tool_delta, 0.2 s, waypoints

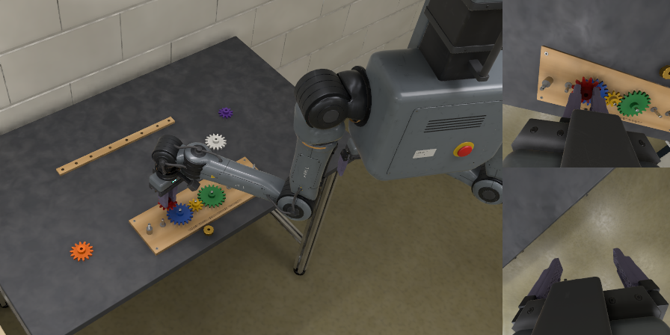R 481 1403 1231, 0 100 0, 97 0 23, 94. L -86 1424 1080, 0 100 1, 68 -1 73, 21. Base. Camera 2342, 8 76 65, 99 -11 0

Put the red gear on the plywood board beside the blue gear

L482471504501500499479 B500500500
